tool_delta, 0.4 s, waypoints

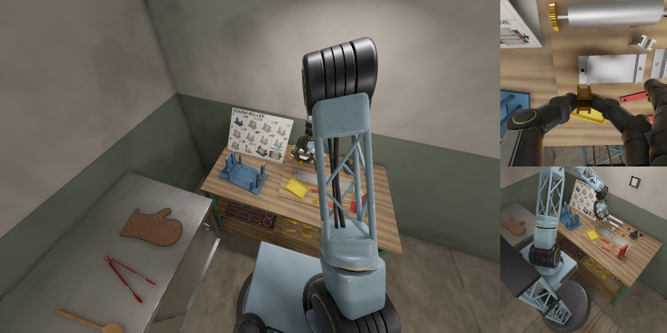R 313 742 637, 1 100 1, 92 -1 -39, 12, tips 0 -19 176, 30 95 177, 0 17 178, -30 95 177. Base. Head 17 52. Camera 1774, 1 79 62, 100 -1 0

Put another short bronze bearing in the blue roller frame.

R461381474500499500488t500509497i500500500m500486495r500500500 B500500500 E499500
